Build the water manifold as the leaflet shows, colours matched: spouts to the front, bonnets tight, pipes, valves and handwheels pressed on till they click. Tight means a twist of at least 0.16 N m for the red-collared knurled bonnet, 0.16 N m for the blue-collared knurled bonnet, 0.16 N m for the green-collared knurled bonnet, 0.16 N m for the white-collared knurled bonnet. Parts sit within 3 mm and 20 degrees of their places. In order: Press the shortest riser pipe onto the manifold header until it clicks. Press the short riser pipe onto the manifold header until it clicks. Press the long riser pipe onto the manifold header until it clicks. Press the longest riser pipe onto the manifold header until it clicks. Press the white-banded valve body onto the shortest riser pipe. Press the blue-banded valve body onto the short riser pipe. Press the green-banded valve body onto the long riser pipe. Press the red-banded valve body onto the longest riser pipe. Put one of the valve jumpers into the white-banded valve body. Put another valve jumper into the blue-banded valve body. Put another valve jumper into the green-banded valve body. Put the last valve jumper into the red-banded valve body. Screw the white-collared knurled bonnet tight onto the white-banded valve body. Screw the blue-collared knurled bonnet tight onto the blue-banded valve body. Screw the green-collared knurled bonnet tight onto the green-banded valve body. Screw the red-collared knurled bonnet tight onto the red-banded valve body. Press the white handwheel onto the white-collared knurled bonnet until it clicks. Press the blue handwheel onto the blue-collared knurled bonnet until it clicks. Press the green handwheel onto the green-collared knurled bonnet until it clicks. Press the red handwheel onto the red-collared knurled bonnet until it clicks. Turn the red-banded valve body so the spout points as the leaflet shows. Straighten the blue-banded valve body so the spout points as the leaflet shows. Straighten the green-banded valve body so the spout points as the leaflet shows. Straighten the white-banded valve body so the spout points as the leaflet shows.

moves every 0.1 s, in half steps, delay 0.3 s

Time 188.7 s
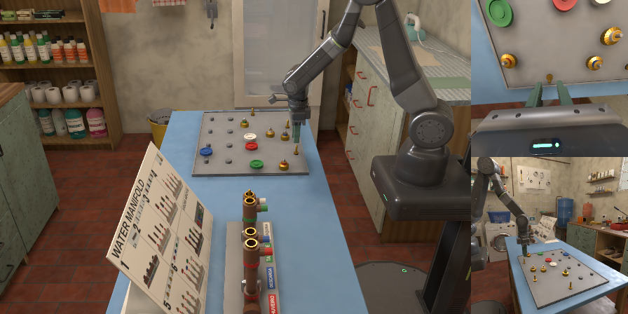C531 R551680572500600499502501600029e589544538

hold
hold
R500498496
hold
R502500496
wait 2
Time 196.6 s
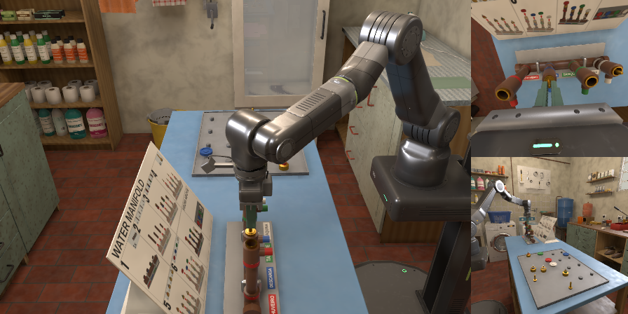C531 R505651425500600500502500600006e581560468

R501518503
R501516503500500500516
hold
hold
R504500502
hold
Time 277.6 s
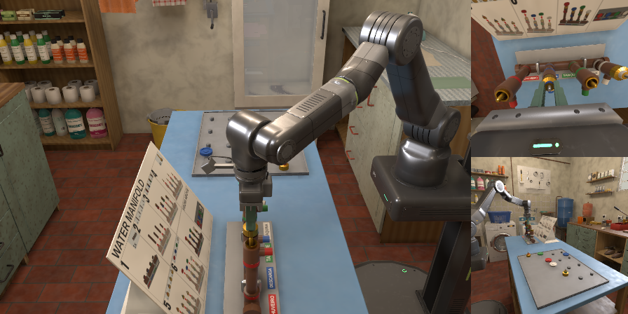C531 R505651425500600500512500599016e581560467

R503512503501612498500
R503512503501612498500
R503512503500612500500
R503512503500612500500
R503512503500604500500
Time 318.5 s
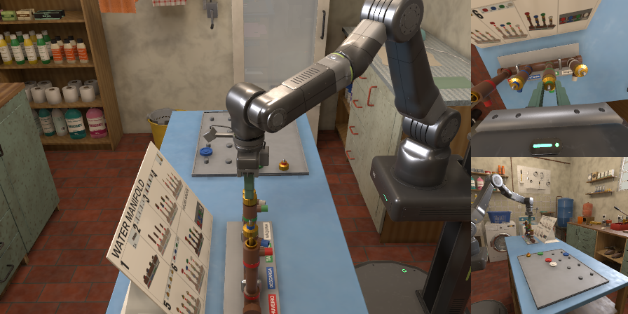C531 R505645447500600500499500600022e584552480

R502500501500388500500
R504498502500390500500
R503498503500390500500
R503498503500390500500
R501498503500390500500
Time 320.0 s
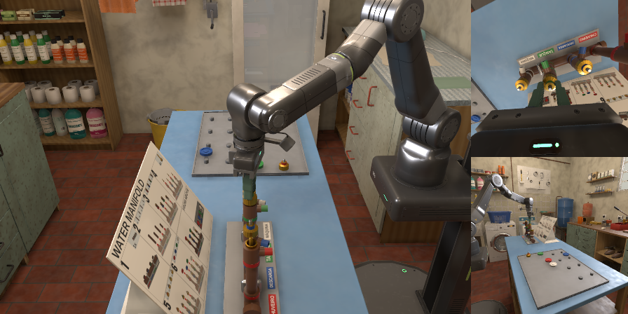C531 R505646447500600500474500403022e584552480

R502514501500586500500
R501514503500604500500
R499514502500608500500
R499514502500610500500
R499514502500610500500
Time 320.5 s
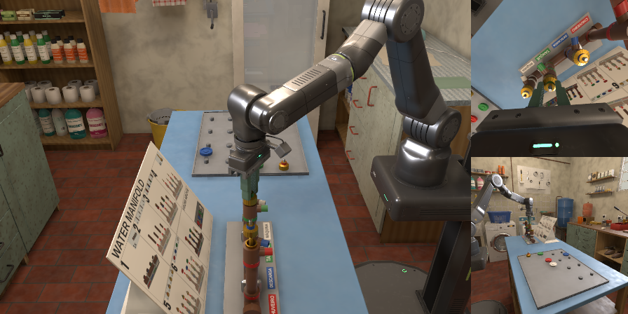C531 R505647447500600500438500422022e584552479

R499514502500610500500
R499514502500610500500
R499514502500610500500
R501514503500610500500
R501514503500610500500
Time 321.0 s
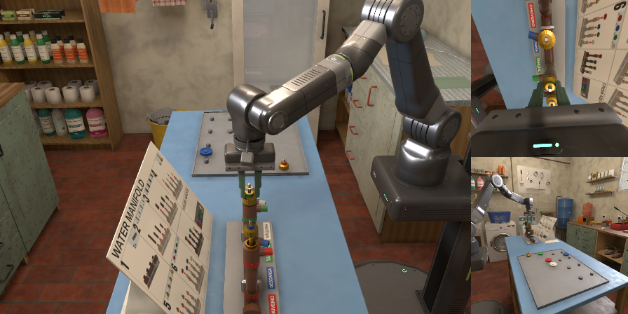C531 R505647447500600500401500510023e584552479

R500514504502610501500
R498514504502610501500
R498514504500610500500
R500514504500610500500
R500514504503610499500
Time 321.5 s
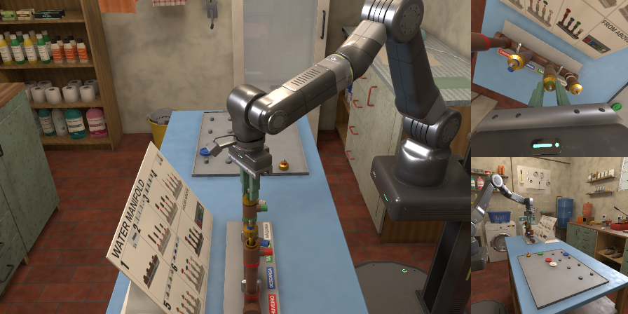C531 R505647447500600500455500589023e584552479

R501514503503610499500
R501514503502610501500
R502514505502610501500
R502514505501610498500
R501514503501610498500
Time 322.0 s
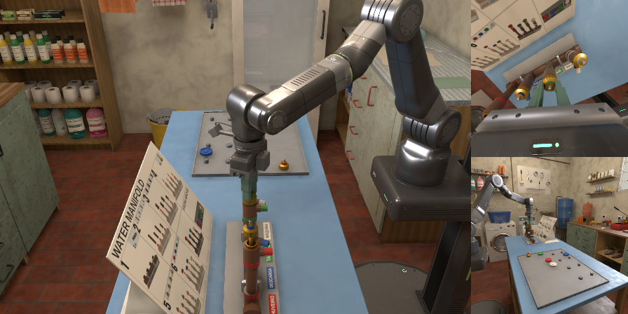C531 R505647447500600499551501586023e584552479

R501514503501608498500
R503514503500608500500
R502514505502602501500
R503514503503566499500
R501514503501526498500
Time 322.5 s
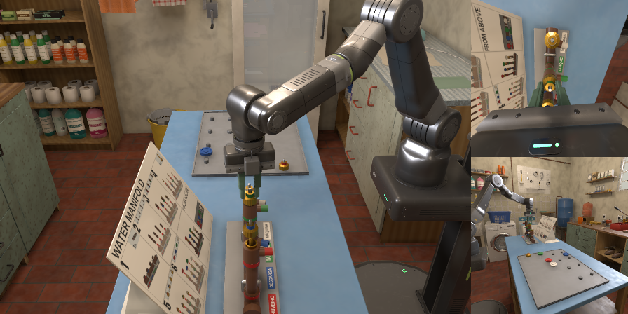C531 R505647447500600499600500504023e584552480

hold
hold
R503508503
R503502503
R503496503
R503492503500494500500
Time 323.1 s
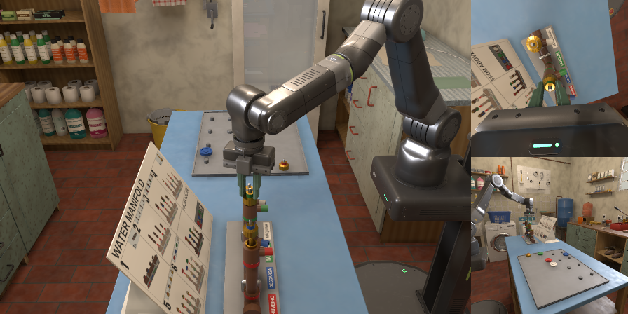C531 R505647447500600499594500465023e584552480

R502492501500456500500
R502494501500416500500
R504498502500398500500
R503498503500394500500
R503498503499392502500
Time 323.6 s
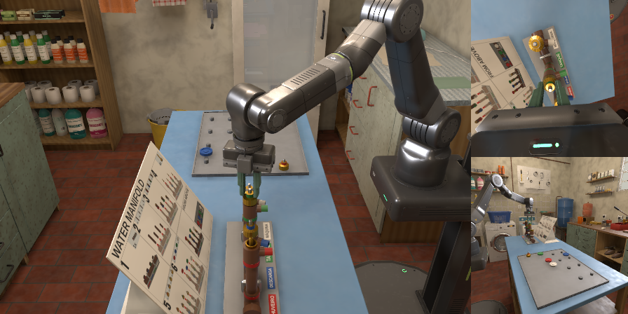C531 R505646447500600500596500471022e584552480

R501498503500392500500
R501498503500394500500
R502500501500394500500
R504498502500392500500
R504498502500392500500
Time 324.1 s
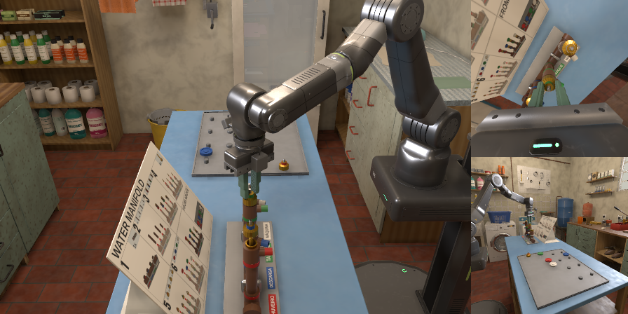C531 R505646447500600500572500569022e584552480

R501498503500394500500
R501500503500394500500
R501498503500392500500
R503498503500392500500
R504498502500392500500
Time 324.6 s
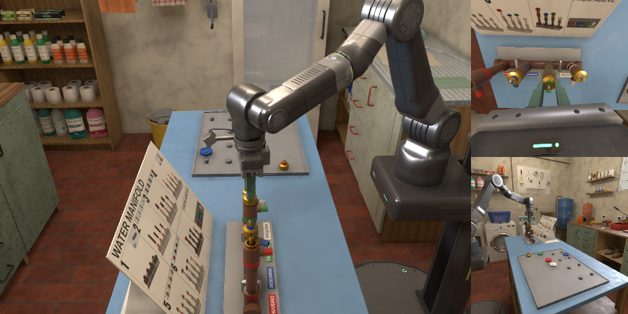C531 R505646447500600500481500598022e584552480

R502498501500394500500
R502498501500394500500
R501500503500392500500
R503498503500392500500
R503498503500394500500
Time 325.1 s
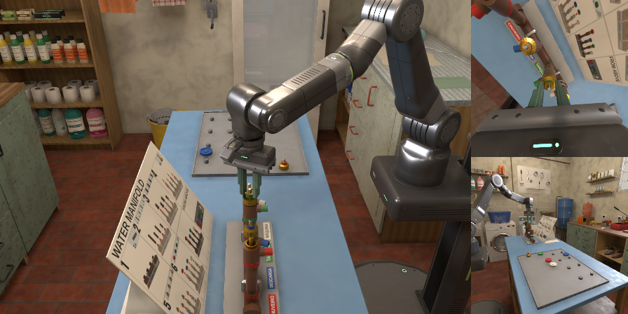C531 R505646447500600500411500545022e584552480

R501498503500394500500
R502498501500392500500
R502498501500392500500
R503500503497400501500
R503506503497438501500
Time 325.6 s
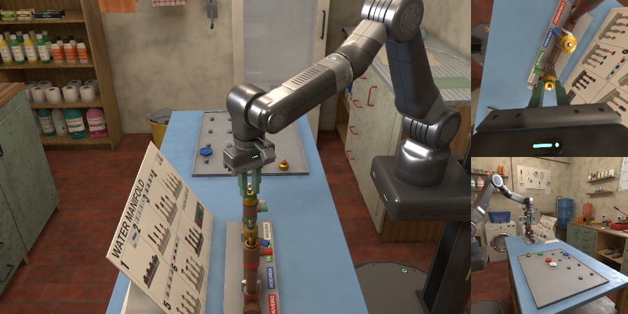C531 R505646447500600501413501450022e584552480

R501510503500478500500
R502512501
R502514501500508500500
R502516501500546500500
R502516501500586500500
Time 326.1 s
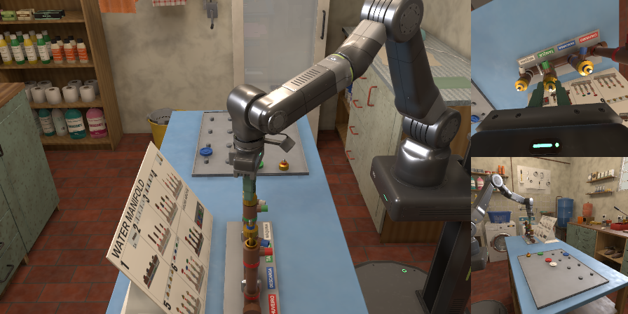C531 R505647447500600500474500403022e584552480

R502516501500604500500
R500516500500608500500
R499516502500610500500
R499516502500610500500
R499516502500610500500
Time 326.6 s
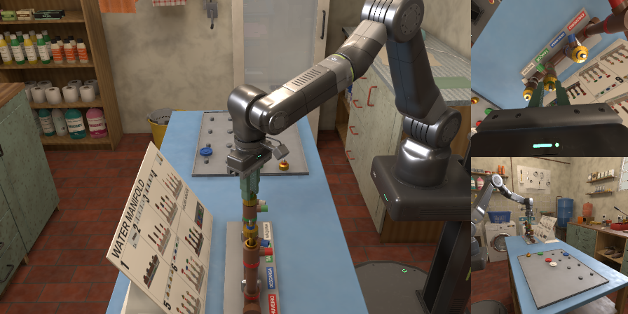C531 R505647447500600500430500428022e584552479

R499516502500610500500
R499516502500610500500
R499516502500610500500
R499516502500610500500
R498516504500610500500
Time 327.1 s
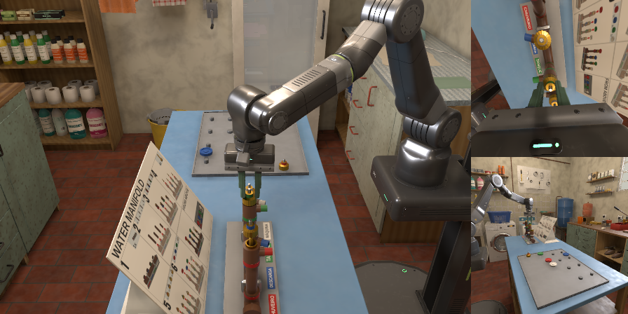C531 R505647447500600500402500520023e584552479

R500516504502610501500
R501516503502610501500
R501516503501610498500
R500516504501610498500
R500516504500610500500
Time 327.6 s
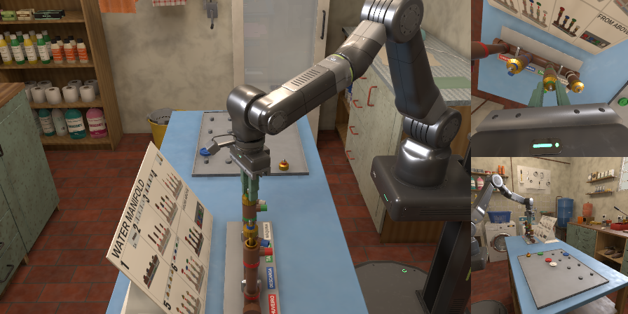C531 R505647447500600499464500593023e584552479

R501516503502610501500
R501516503503610499500
R501516503501610498500
R502516505500610500500
R502516505500610500500
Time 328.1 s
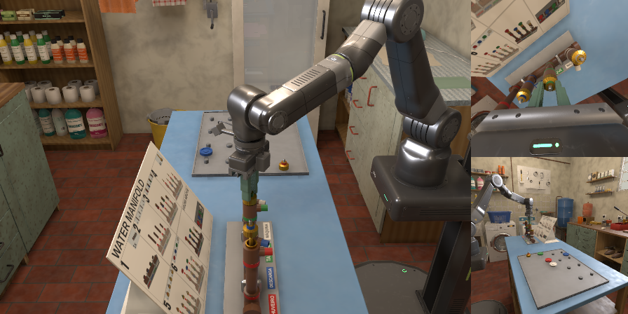C531 R505647447500600499559501580023e584552479

R503516503501610498500
R503516503501602498500
R503516503501564498500
R503516503503526499500
hold
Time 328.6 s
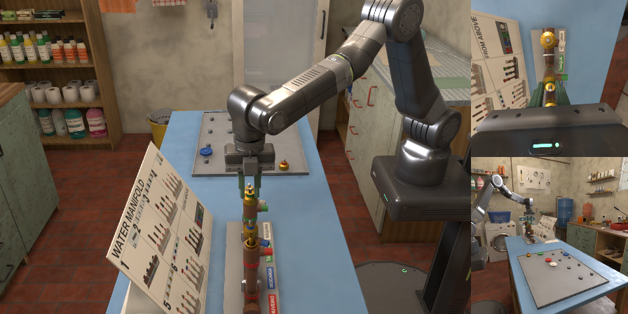C531 R505647447500600499600500493023e584552480

hold
R503508503
R503502503
R503496503
R503492503500494500500
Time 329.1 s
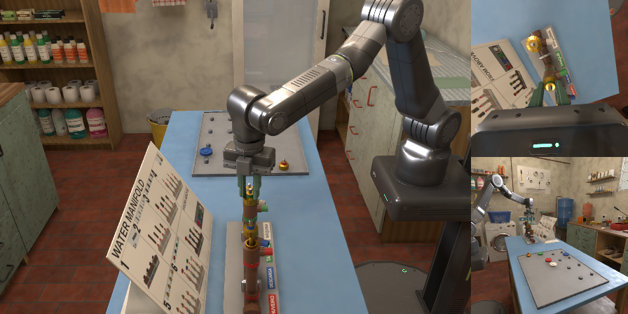C531 R505647447500600500594500465023e584552479

R501492503500456500500
R502494501500416500500
R504498502500396500500
R504498502500394500500
R501498503500394500500
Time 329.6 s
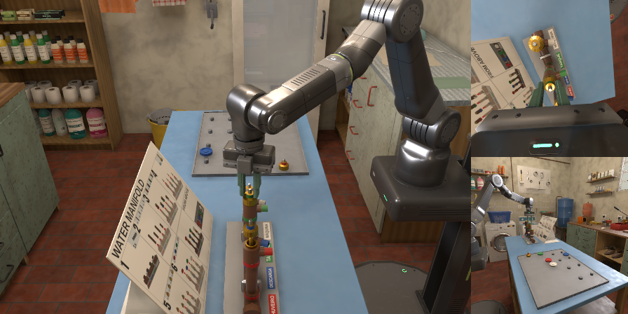C531 R505646447500600500598500478022e584552480

R501498503498392499500
R503500503498392499500
R503498503500394500500
R502498501500394500500
R502498501500392500500
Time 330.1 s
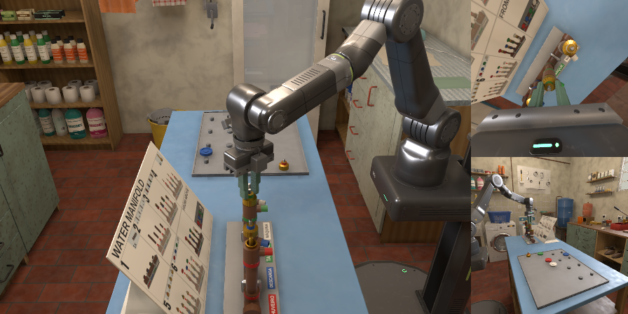C531 R505646447500600500572500569022e584552480

R501500503500392500500
R503498503500392500500
R504498502500394500500
R502498501500394500500
R501500503500392500500
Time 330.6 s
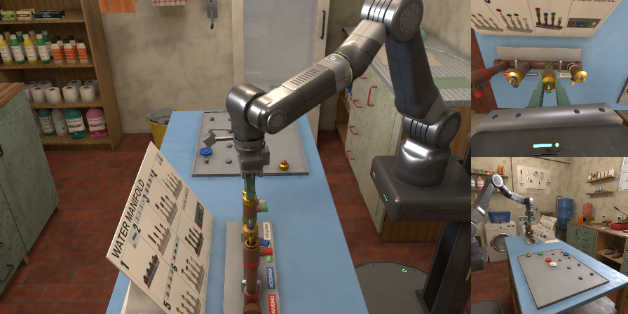C531 R505646447500600500481500598022e584552480

R501500503500392500500
R503498503500394500500
R504498502500394500500
R502498501500392500500
R502498501499392502500
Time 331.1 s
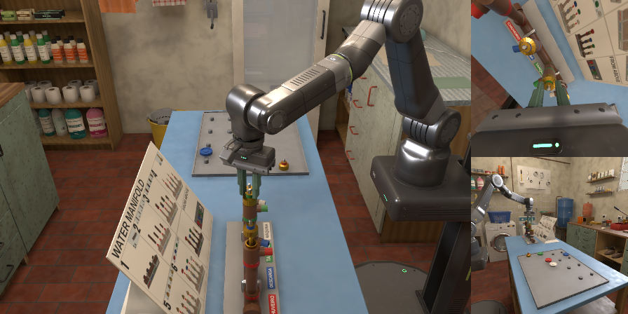C531 R505646447500600500407500536022e584552480

R501498503498392499500
R503498503500394500500
R501498503500394500500
R504498502500400500500
R501504503500436500500
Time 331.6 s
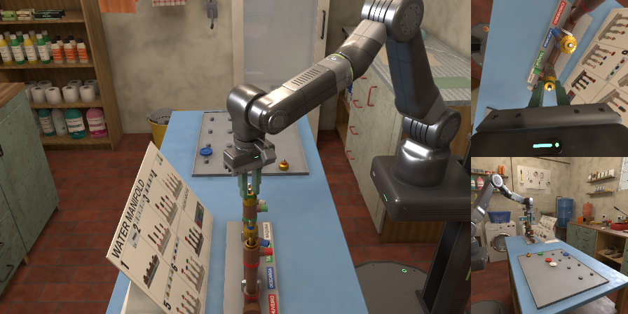C531 R505646447500600500419500441022e584552480

R501512503
R501514503
R504514502500508500500
R504516502500542500500
R502516501500580500500
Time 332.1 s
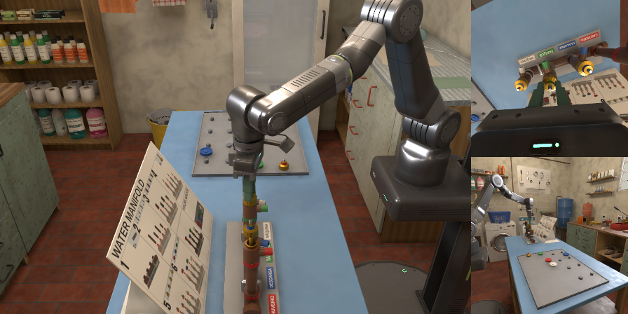C531 R505647447500600501474501403023e584552479

R502516501500600500500
R502516501500604500500
R502516501500604500500
R499516502498604499500
R499516502498604499500
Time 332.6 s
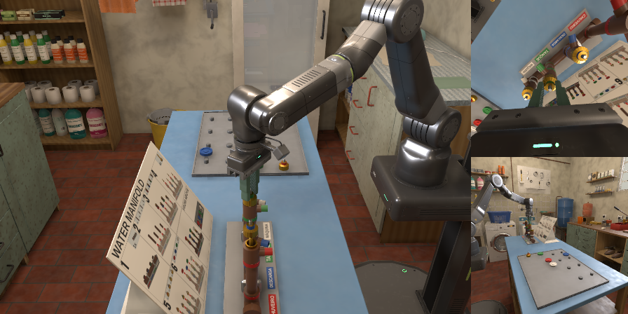C531 R505647447499600500432500426023e584552479

R499516502500604500500
R499516502500604500500
R499516502500602500500
R499516502500602500500
R499516502502604501500
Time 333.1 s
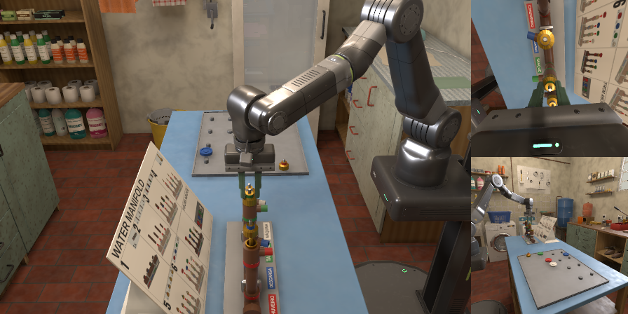C531 R505647447500600500401500512023e584552479

R501516503502604501500
R501516503500604500500
R500516504500604500500
R498516504503604499500
R500516504503604499500
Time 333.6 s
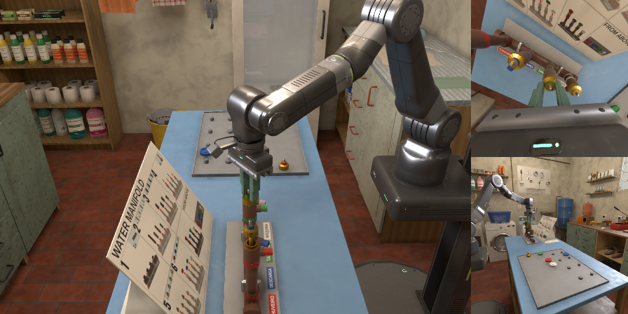C531 R505647447500600500451500587023e584552479

R500516504500604500500
R502516505500604500500
R501516503501596498500
R501510503503562499500
R503504503
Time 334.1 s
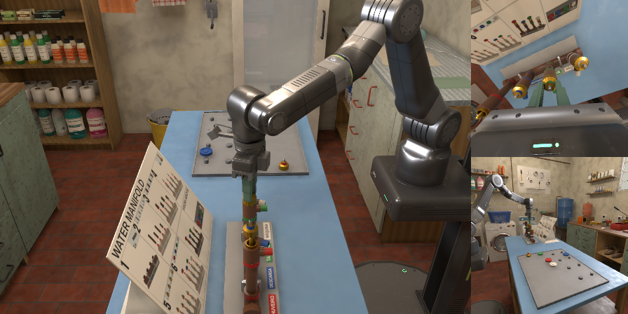C531 R505647447500600499542501591023e584552480

R503500503
R503496503500502500477
hold
hold
hold
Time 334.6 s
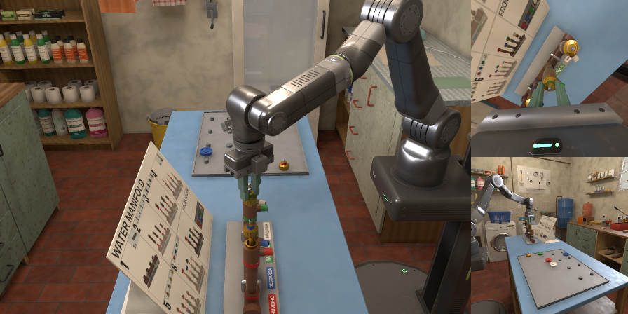C531 R505647447500600500578500563022e584552479

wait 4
R502496501
hold
hold
R504500502
hold
